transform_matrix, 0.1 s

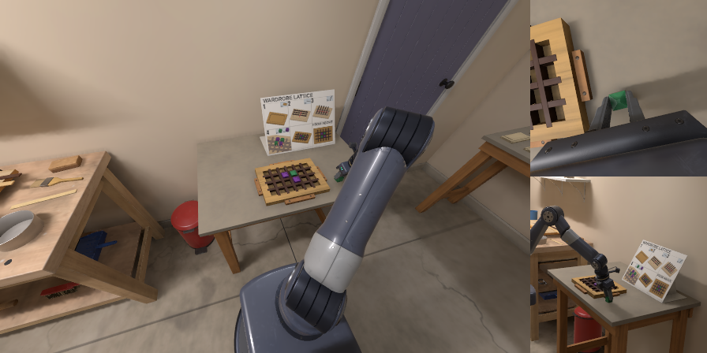R 464 -381 35, 35 3 -94, 6 -100 -1, 28. Base. Camera 17 129 654, 65 -20 -73, -29 -96 0
matrix: 0.936 0.057 0.348 0.464 0.050 -0.998 0.027 -0.381 0.349 -0.008 -0.937 0.035; gripper: 0.028
base: 0.000 0.000 0.000

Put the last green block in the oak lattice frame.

matrix: 0.934 0.057 0.353 0.467 0.054 -0.998 0.018 -0.367 0.354 0.002 -0.935 0.063; gripper: 0.000
